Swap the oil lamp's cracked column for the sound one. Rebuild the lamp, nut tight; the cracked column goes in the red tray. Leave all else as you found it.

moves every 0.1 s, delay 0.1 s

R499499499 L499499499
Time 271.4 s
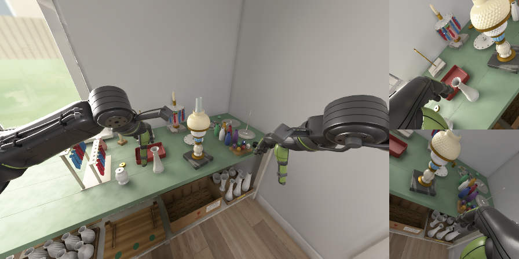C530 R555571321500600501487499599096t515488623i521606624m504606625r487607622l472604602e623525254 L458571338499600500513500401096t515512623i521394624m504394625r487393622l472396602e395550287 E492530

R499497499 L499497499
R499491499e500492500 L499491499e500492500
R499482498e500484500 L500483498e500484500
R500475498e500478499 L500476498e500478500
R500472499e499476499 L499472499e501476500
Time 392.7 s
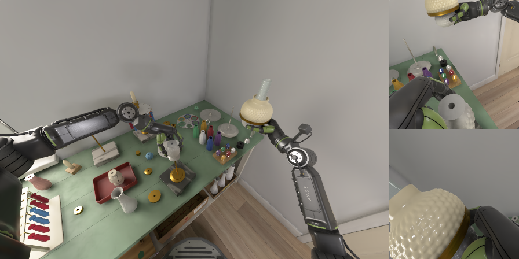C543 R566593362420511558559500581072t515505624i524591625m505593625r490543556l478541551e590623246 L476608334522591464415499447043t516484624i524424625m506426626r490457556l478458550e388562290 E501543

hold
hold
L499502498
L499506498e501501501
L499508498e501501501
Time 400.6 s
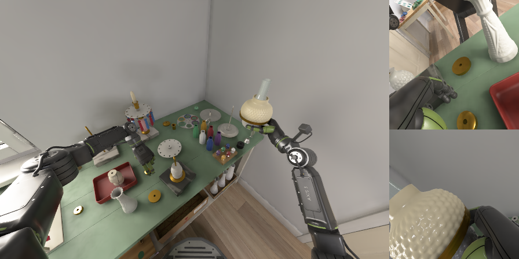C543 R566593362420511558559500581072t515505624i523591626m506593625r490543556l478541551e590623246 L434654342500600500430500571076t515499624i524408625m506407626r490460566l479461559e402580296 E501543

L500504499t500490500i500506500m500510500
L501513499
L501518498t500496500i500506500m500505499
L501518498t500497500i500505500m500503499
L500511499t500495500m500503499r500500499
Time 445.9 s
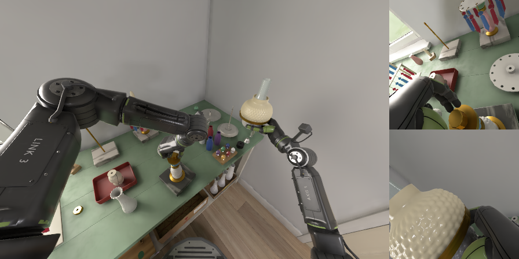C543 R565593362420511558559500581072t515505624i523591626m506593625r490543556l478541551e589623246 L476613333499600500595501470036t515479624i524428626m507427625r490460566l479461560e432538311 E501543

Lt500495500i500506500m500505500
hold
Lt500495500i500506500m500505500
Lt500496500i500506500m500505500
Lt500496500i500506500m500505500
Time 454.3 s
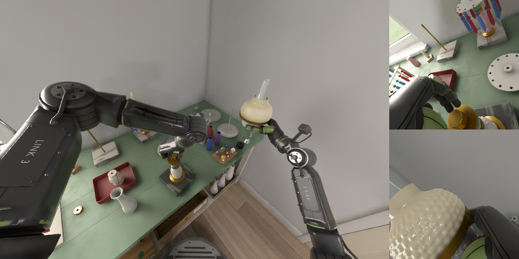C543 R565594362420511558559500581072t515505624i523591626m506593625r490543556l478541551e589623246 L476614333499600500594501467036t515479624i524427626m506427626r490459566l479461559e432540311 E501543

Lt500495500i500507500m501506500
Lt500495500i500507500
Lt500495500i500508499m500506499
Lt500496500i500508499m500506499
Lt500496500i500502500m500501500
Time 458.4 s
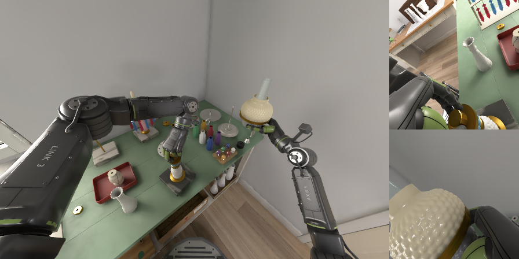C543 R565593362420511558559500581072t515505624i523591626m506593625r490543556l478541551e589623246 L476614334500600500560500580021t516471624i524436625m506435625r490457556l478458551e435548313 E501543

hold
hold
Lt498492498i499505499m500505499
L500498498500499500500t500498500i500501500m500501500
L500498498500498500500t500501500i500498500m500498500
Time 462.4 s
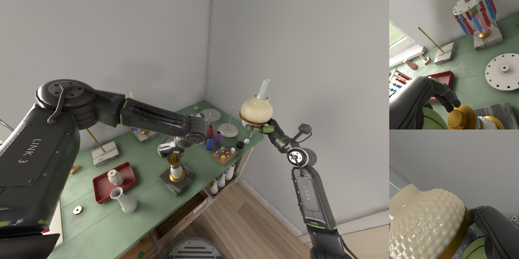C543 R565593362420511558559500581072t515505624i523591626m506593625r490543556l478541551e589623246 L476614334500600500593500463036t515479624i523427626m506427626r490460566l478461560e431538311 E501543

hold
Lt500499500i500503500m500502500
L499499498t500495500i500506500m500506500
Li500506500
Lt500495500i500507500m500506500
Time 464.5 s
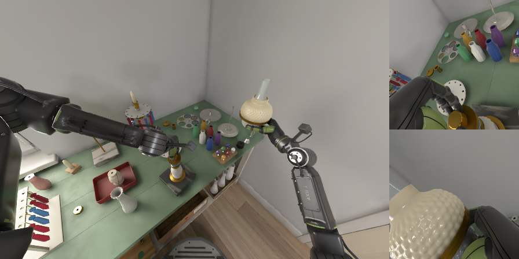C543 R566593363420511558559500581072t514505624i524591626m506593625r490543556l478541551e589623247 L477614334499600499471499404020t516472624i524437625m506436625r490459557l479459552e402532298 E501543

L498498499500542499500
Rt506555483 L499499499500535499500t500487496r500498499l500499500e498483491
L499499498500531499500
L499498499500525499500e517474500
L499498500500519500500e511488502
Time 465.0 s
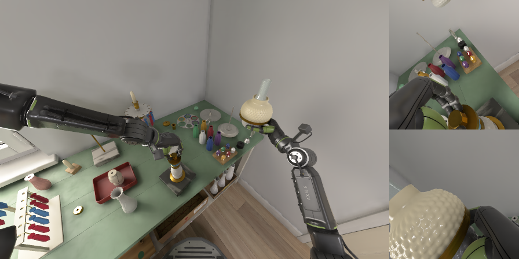C543 R566593363420511558559500581072t514505624i524591626m506593625r490543556l478541551e589623246 L476614333500600500419500441020t516472624i524437625m507435625r490457556l478458551e401522293 E501543

L500498500501516500500
L500498500501517499500
L499498500500517499500e477541500
L499498500500517500500e481540500
L499498500500519500500e487538501
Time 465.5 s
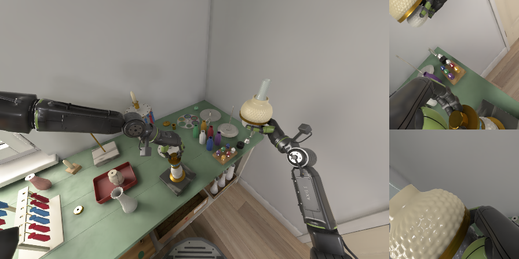C543 R566593363420511558559500581072t514505624i524591626m506593625r490543556l478541551e589623247 L477614334500600500405500468020t516472624i524437625m507436625r490457556l478458551e395534294 E501543

L500498500501528500500e492547504
L499497500501537500500e501552509
L498498500500543499500t498486496m500505498
L499498500500550499500
L499498500500556500500
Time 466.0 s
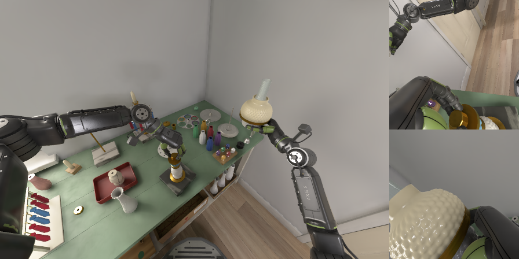C543 R566593363420511558559500581072t514505624i524591626m506593625r490543556l478541551e589623247 L476615334500600500404500526020t517472624i524437625m507436625r490457556l478458551e395552297 E501543

L499498500500558500500
Rt507555483 L500498500500558500500e552502526
L500498499501559500500e553494523
L499498499501559500500
L499498499501559501500e545493513
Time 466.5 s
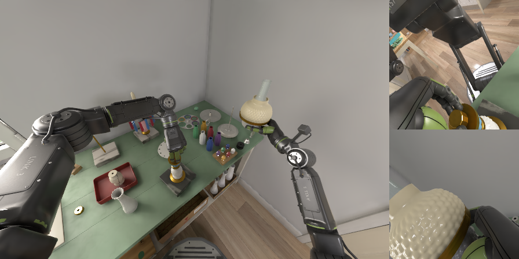C543 R566594363420511558559500581072t515505624i524591626m506593625r490543556l478541551e589623246 L476615333501600500486500599020t516471624i524436625m507435625r490457556l478458551e422556310 E501543

Re500502502 L500498499500557501500e541484509
L500498499500551501500
L500498499501539501500e521490503
L499498499501521501500
hold
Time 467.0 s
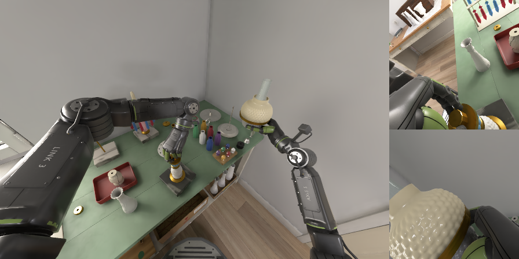C543 R566593362420511558559500581072t515505624i524591626m506593625r490543556l478541551e589623246 L476615334500600500559500581020t516471624i524436625m507435625r490457556l478458551e434549313 E501543

hold
L500499499500499500500t499490498
L500498499500498500500t499496499i499503499m500503499
L499498499501498500500t500501500i500499500m500499500
L499499499501495500500t500503500i500497500m500497500
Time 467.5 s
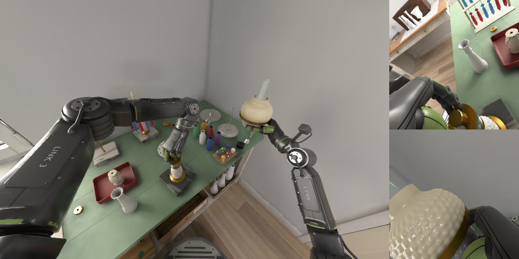C543 R566593362420511558559500581072t515505624i524591626m506593625r490543556l478541551e589623246 L476615334500600499558500581021t515472624i524436625m507435626r490457556l478458551e435550313 E501543

L500499499500480501500t500505500i500495500m500496500
L499499499500463501500t500506500i500492499m500494499r500502503l501502502e488506498
L498499499500451500500i499493500r500501503l500501503
L497498498500446500500i499496500r500502506l501502505e467505493
L497498498500443500500i499500500m499500500r500500504l500501504
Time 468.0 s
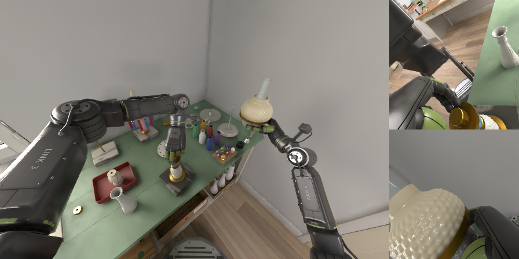C543 R565593362420511558559500581072t515505624i524591626m506593625r490543556l478541551e589623246 L476614334500600500493500600036t515478624i524426625m507427625r490458559l478460554e424552311 E501543

Re500499501 L498498498500443500500r500501502e456500485
L499499498500443500500r500500502l500500502
L499498498500444500500r500500502e454495477
L499499498500443500500r500500502l501500502
L498499498501445500500r500500502e462486474
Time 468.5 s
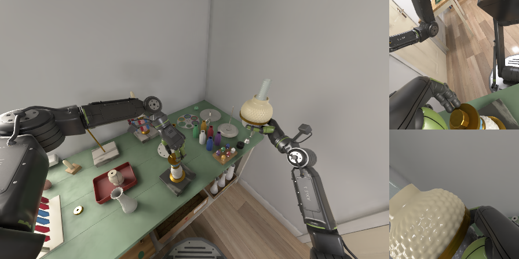C543 R566593362420511558559500581072t515505624i524591626m506593625r490543556l478541551e589623246 L476615334499600500410499544036t515479624i523427625m506428625r490459564l478460558e401551301 E501543

L499499498501450499500
L500498498501458499500l500500501e482478483
L500498498500463499500r500501501
L500499498500467500500
L500499498500472500500e508469498
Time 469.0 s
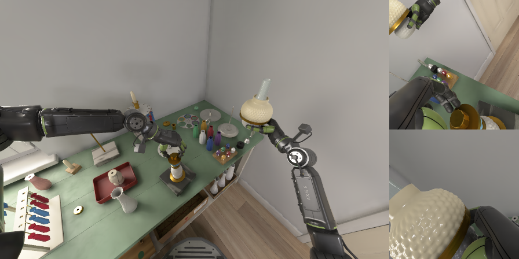C543 R566593363420511558559500581072t515505624i524591626m506593625r490543556l478541551e589623247 L476614334500600500405500468036t515479624i523427625m506428625r490460566l478461560e393538293 E501543

L500499498500476500500e508479500
L500499498499476500500e500499500
L499499498499473500500e493519500
L499499499500467500500e492534502
L499499500501463500500e495541505
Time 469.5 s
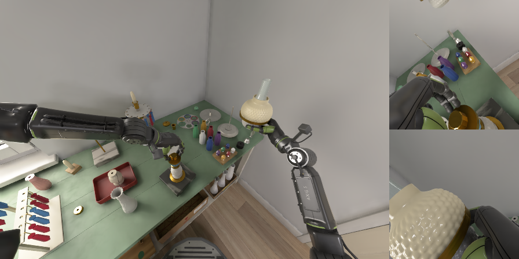C543 R566593363420511558559500581072t515505624i524591626m506593625r490543556l478541551e589623247 L476615333499600499432499427036t515479624i523427625m506428625r490460566l478461560e392540293 E501543

L499498500501457500500
L499498500500449500500
L501499500500445500500
L501500499500443501500e549504531
L500500499500442501500e554499529
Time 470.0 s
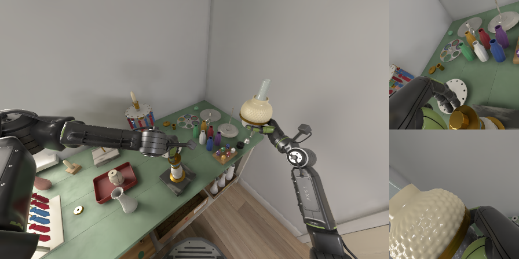C543 R566594363420511558559500581072t515505624i524591626m506593625r490543556l478541551e589623246 L476615334501600500517499402036t515479624i523427625m506428625r490460566l478461560e405550304 E501543

Re503499501 L500499498500443501500e552496523
L499499498499446501500e552483517
L499500498499452502500e547473511
L499497499500464501500e535473505
L498499498500482500500
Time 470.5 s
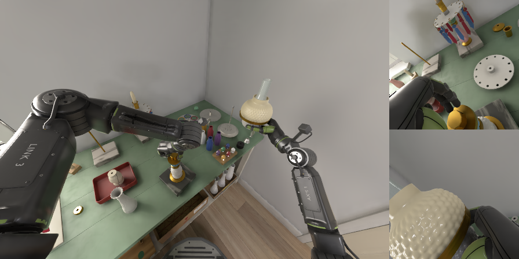C543 R565593362420511558559500581072t515505624i524591626m506593625r490543556l478541551e589623246 L476614334500600500588500452036t515479624i523427625m506428625r490460566l478461560e428541311 E501543

L498499499499495500500
hold
L499499498500500500500
L499499498
hold
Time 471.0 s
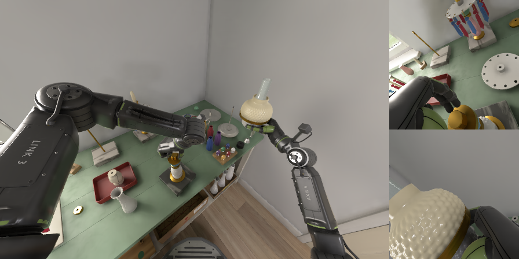C543 R565593363420511558559500581072t515505624i524591626m506593625r490543556l478541551e589623246 L476614334500600500590500456036t515479624i523427625m506428625r490460566l478461560e430540311 E501543

Lt500497500i500504500m500504500
hold
Lt500497500i500504500m500504500
Lt500497500i500504500m500504500
Lm500504500
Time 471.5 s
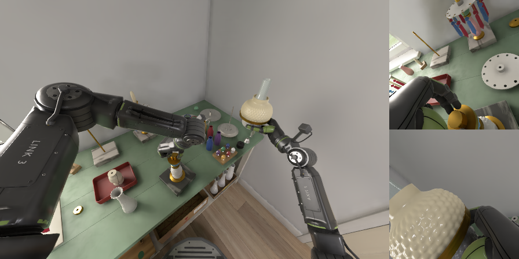C543 R565593363420511558559500581072t515505624i524591626m506593625r490543556l478541551e589623246 L476614334500600500590500456028t515475624i523432625m506433625r490460566l478461560e430540311 E501543

Lt500497500i500504500m500504500
Li500504500m500499500
Lt499497500i500504500
Lt499500500i500499500m500501500
Lt500495499i500502499m500504499r500500499l501500499
Lr500500497l501500497
Lt501494499i499503499m500504499
L499499499500509500500t501493498i499503499m500505498r500500497
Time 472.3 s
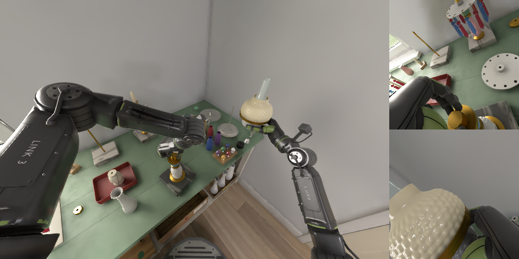C543 R565593362420511558559500581072t515505624i524591626m506593625r490543556l478541551e589623246 L476614334500600500590500456022t515473624i524436625m506435625r490460563l479460557e430540311 E501543

L499499499500528500500t501492498i499504499r500500497l500500498e487492496
L499499499501545499500t501492498m500505498l500500498
L498498499501553499500t500491498i500504499m500505499r500500497l500500498e465488487
L498499499501555500500r500500497l501499498
L499499499500555500500t499489498i499505499m500505499l501499498e455493479
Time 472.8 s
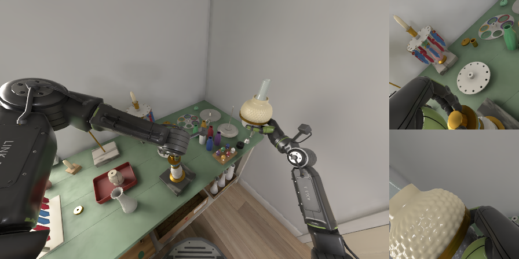C543 R565594363420511558559500581072t515505624i524591626m506593625r490543556l478541551e589623246 L476615334500600500534500406021t517473624i524437625m506436625r490460559l479460554e415536306 E501543

L499498499500557499500t499487497m500505498r500499498l500499498
L499498499500556499500m500506498l500500498e457496473
L498499499501551499500r500499499l500499498
L499499499501542499500r499499499e483490484
L499499499500535499500
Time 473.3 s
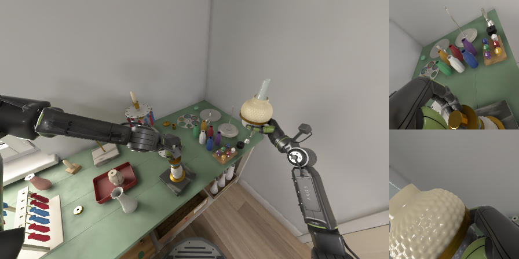C543 R566593363420511558559500581072t515505624i524591626m506593625r490543556l478541551e590623247 L477615333500600500448500415021t516472624i523436625m506436625r490459557l479459551e398533296 E501543

L499499499499531500500e511471497
L499499499500526500500r500499499
L499499500501520499500
L499499501501517499500e498506501
L500499501501517500500
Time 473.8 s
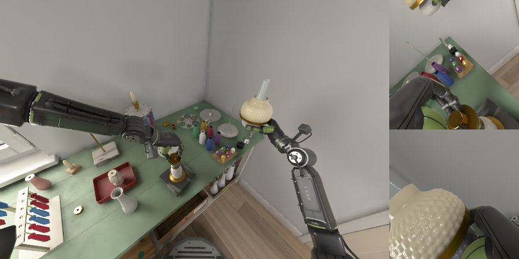C543 R565594363420511558559500581072t515505624i524591626m506593625r490543556l478541551e589623247 L476615334500600500413500451021t517472624i523436625m506436625r490458556l479458551e400523294 E501543

L500499500500517500500e480539501
L499498500500517499500t497488496m500505498r500499500
L499498500500520499500
L499499500500529500500
L499498500501537500500
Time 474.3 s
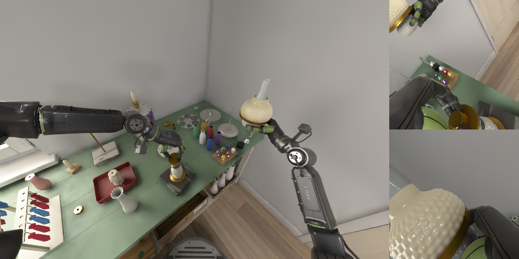C543 R566593363420511558559500581072t515505624i524591626m506593625r490543556l478541551e590623247 L476615334500600500401500487021t517472624i523436625m506436625r490457556l479458551e394541295 E501543

L499498500501543499500e517525517
L500499500500550500500t496488497
L500498500500555500500e539516527
L500498500500556500500
L500499500500557500500e549506524
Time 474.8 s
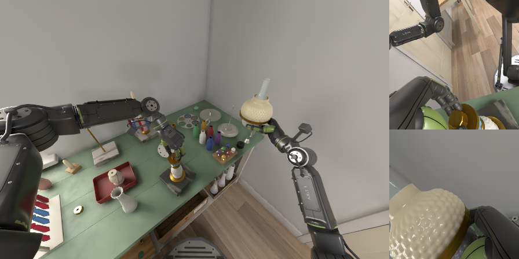C543 R566593363420511558559500581072t515505624i524591626m506593625r490543556l478541551e590623247 L476615334500600500429500570020t517471624i523435625m506436625r490457556l479458551e408551305 E501543

L500499499500557500500
L500499499500557500500e548502516
L500499499500557500500
L500499499501555500500t496490497i499507498e537496508
L500499499501548501500
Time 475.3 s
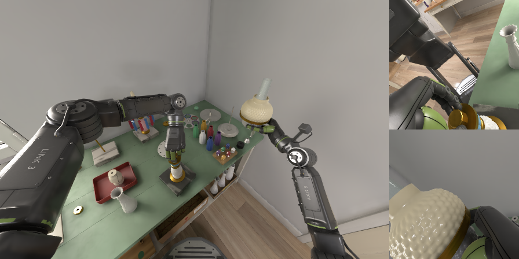C543 R566593363420511558559500581072t515505624i524591626m506593625r490543556l478541551e590623246 L476615334501600500514500599020t516471624i523435625m506435625r490457556l479458551e427551312 E501543

L500499499500536501500
L500499499500518501500
hold
hold
Lt498492498i499506499m500506498
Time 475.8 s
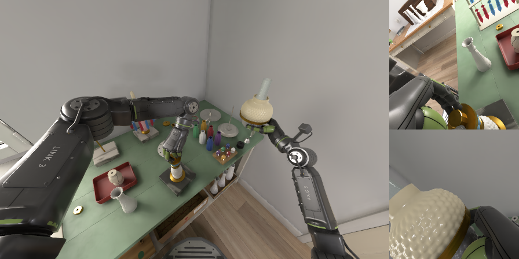C543 R566593363420511558559500581072t515505624i524591626m506593625r490543556l478541551e590623246 L476614334500600499553500585020t515471624i524435625m506435625r490457556l479458551e434549313 E501543

L500499498501499500500t499497499i500502499m500502499
L500499498501498500500t500501500i500499500m500499500
L499499498500494500500t500503500i500497500m500497500
L499499498500479501500t500505500i500495500m500495500e496502500
L499499499500461501500t500507501i499494500m500494500r500502504l500502502
L498498499500449500500t500505501m500496500r500501503l500502505e473504495
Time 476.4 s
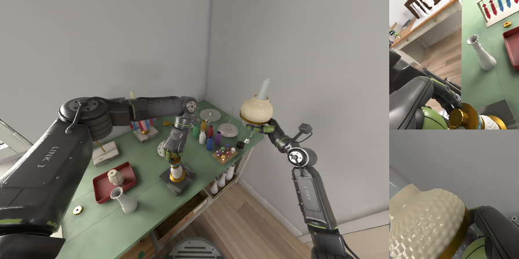C543 R565593362420511558559500581072t515505624i524591626m506593625r490543556l478541551e589623246 L476614334500600500533500594029t515475624i524431625m506430626r490457556l479458551e430550312 E501543

L497499498500444500500i500498500r500503504l501502505
L497498498500442500500r500501505l500500502e456503487
L498498498500442500500l500500502
L499498499500441500500r500500504e453496479
L499498498500441500500
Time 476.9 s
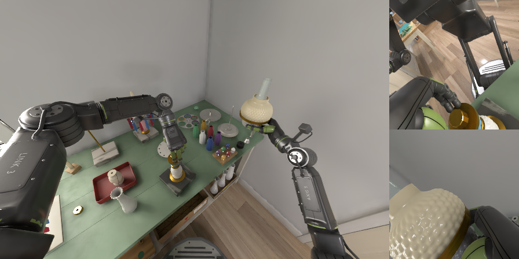C543 R565593362420511558559500581072t515505624i524591626m506593625r490543556l478541551e590623246 L476615334499600500444500583036t514479625i524428625m506428626r490460563l478460556e413551307 E501543

L499498498501442500500r500500502l500500502e459487474
L499499498501444500500
L499498498500453499500e479477481
L500498498500462499500l501500501
L500499498501467500500
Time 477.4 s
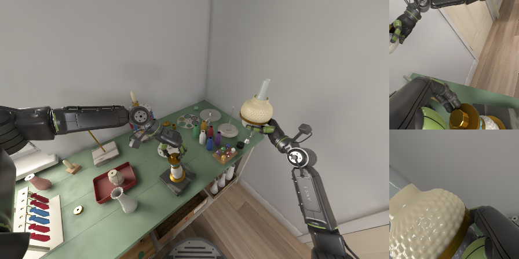C543 R566593363420511558559500581072t515505624i524591626m506593625r490543556l478541551e590623246 L476615334499600500400499496036t514479625i524428625m506428626r490460566l478461558e394543295 E501543

L501499498501470500500e515456498
L500499498500475500500
L499498498499479500500e516470500
L500499497499481500500e502496500
L500499498500481500500e490515500
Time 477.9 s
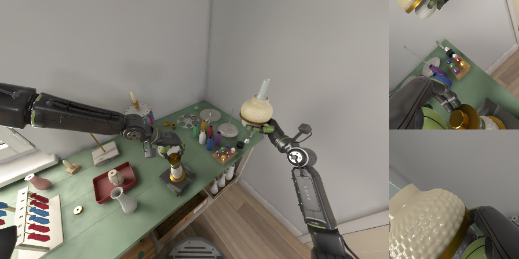C543 R565593363420511558559500581072t515505624i524591626m506593625r490543556l478541551e589623246 L476615334499600500416499446036t514479625i524428625m506428626r490460566l479461559e399524293 E501543

L499499499501480499500
L498499500501478499500
Rt505555483 L499499499500469500500
L500499499500459500500e512513514
L501499499500452500500
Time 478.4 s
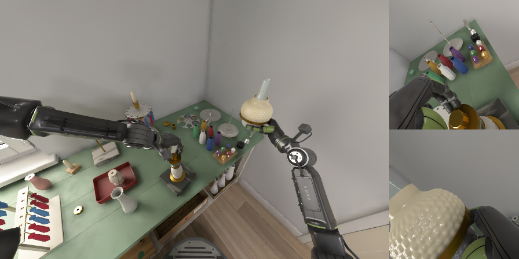C543 R566593363420511558559500581072t515505624i524591626m506593625r490543556l478541551e590623246 L476615334500600500450500413036t514479625i524428625m506428626r490460566l479461559e398534296 E501543

L501499499500446500500e538503526
L500499499500441501500
L500499499500440501500e552506526
L499500498499445501500
L499500498499451501500e539510515
